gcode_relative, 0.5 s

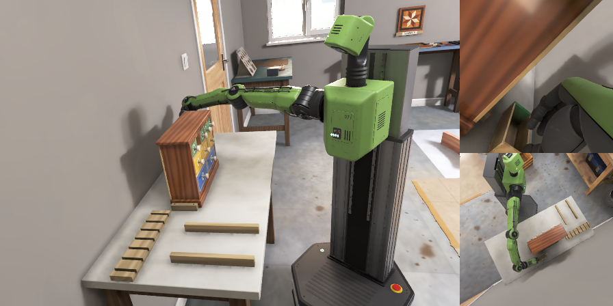R 324 -714 100, 33 0 -94, 82 49 29, 19, tips 15 30 124, 24 64 126, 6 64 125, -10 40 66. Base. Camera 1036 466 663, -59 -69 -42, -72 69 -11

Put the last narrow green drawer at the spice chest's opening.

G91 G1 X8.3 Y9.5 Z-8.4 A-5.9 B0.2 C8.0 S19.3
